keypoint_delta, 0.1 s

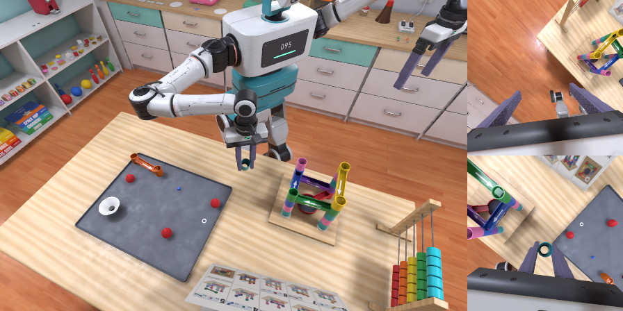R 29 687 500, 1 100 -9, -98 -1 -18, 32. L 568 460 675, 0 100 0, -86 0 -50, 128. Base. Camera 899, -1 78 62, 100 2 0

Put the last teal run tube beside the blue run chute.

R547487521478496475539496484 L500500500 B500500500
